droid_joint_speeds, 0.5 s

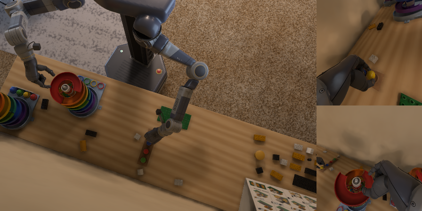R joints 46 81 -57 102 84 -80 45, 487 -91 1103, -14 44 -89, 96 27 -2, 27, tips 15 18 124, 15 76 126, 6 43 74, -10 40 66, -21 39 59. L joints 86 67 -101 71 106 -53 -55, 444 425 767, -7 -12 -99, -86 50 0, 13, tips 15 -28 124, 15 -68 125, 7 -44 69, -10 -40 61, -21 -39 55. Torso joints 548. Base. Camera 558 540 2250, -18 -11 -98, -50 87 0

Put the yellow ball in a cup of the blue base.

[0.00, 0.00, 0.00, 0.00, 0.00, 0.00, 0.00, 0.72, 0.000, 0.000, 0.000, 0.000, 0.000, 0.000, 0.000, 0.000, 0.000, 0.000, 0.000, 0.000, 0.000, 0.000, 0.000, 0.33, 0.21, -0.19, 0.88, -0.17, 0.06, 0.20, 1.00, 0.000, 0.000, 0.000, 0.000, 0.000, 0.000, 0.000, 0.000, -0.010, 0.000, -0.001, -0.005, -0.001, 0.000, -0.004, 0.000, 0.000, 0.000, 0.000]
